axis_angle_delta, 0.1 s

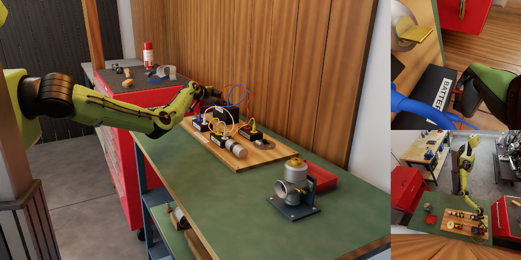R 586 -727 98, 2 -91 -41, 100 1 3, 2, tips 12 36 105, 18 60 108, 6 45 62, -11 43 55. Base. Camera -770 -502 518, 92 -5 -38, -7 -100 -3

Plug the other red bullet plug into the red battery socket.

position: 0.0 -0.2 0.5; rotation: -0.49 0.87 0.04 0.2; gripper: 0.1; thumb: 0.0 -0.1 0.0; index: 0.0 0.2 0.0; middle: 0.0 0.0 0.0; ring: 0.0 0.0 0.0
base: 0.0 0.0 0.0
